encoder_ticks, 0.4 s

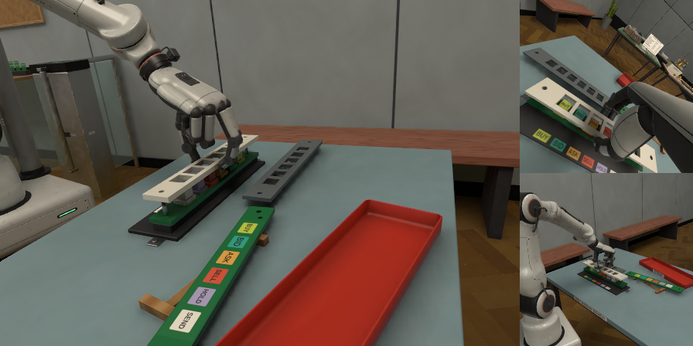R joints -35 -1 124 -40 30 41, 517 276 932, 0 0 -100, 98 19 0, 51, tips 22 29 176, 34 101 178, 9 101 178, -15 61 79, -31 60 72. Torso joints 438. Base. Camera 1041 -253 1182, -56 74 -37, 82 57 -9
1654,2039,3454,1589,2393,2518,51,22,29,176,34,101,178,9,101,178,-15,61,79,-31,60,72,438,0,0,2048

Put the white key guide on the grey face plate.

1654,2035,3446,1599,2407,2498,36,22,40,174,33,95,177,9,97,176,-15,62,79,-31,59,72,438,0,0,2048
